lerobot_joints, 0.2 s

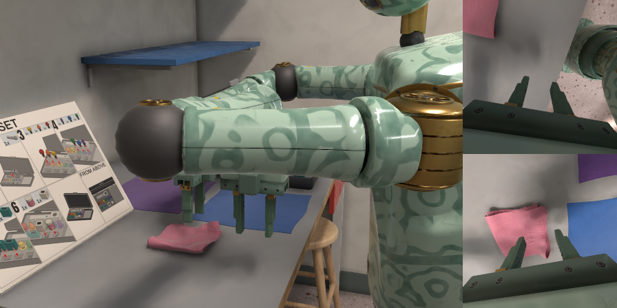R joints 101 25 -99 91 -117 91 -141, 539 -84 47, 0 8 -100, 0 -100 -8, 56. L joints 106 27 -94 131 122 -105 47, 356 73 102, 0 0 -100, -100 0 0, 42. Torso joints 222. Base. Camera 135 863 469, 30 -91 -27, -95 -31 -1
{"right_j1.pos": 101.4, "right_j2.pos": 25.4, "right_j3.pos": -98.8, "right_j4.pos": 91.5, "right_j5.pos": -117.3, "right_j6.pos": 90.6, "right_j7.pos": -140.6, "right_grip.pos": 51, "left_j1.pos": 105.7, "left_j2.pos": 27.1, "left_j3.pos": -94.1, "left_j4.pos": 130.7, "left_j5.pos": 122.5, "left_j6.pos": -104.8, "left_j7.pos": 46.8, "left_grip.pos": 38, "t1.pos": 221.6, "forward.pos": 0.0, "left.pos": 0.0, "turn_left.pos": 0.0}

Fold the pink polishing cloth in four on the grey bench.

{"right_j1.pos": 101.2, "right_j2.pos": 25.4, "right_j3.pos": -98.8, "right_j4.pos": 91.7, "right_j5.pos": -117.5, "right_j6.pos": 90.3, "right_j7.pos": -140.2, "right_grip.pos": 51, "left_j1.pos": 105.6, "left_j2.pos": 27.2, "left_j3.pos": -94.1, "left_j4.pos": 131.0, "left_j5.pos": 122.3, "left_j6.pos": -104.9, "left_j7.pos": 46.6, "left_grip.pos": 38, "t1.pos": 221.7, "forward.pos": 0.1, "left.pos": 0.1, "turn_left.pos": 0.0}
